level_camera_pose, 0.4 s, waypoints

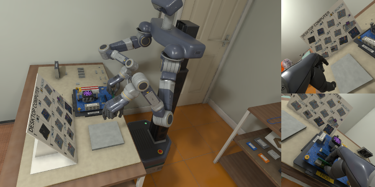R -92 716 957, -2 100 -5, -95 -3 -32, 0, tips 15 39 123, 24 53 125, 6 54 124, -10 43 56, -22 41 51. L -56 617 634, 0 100 0, 94 0 34, 40, tips 15 -9 124, 15 -84 126, 6 -44 74, -10 -40 66, -21 -39 60. Base. Camera 797, 8 58 81, 99 -14 0
R477679489498600495405497468000t500500500i500500500m500500500r500500500l500500500 L486654409500600500594500534040t500500500i500500500m500500500r500500500l500500500 B500500500

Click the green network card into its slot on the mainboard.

R477678490498600495405497469003t500498500i500503500m500502500 L486654408500600500594500533040i500500499m500500499r500500499l500500499
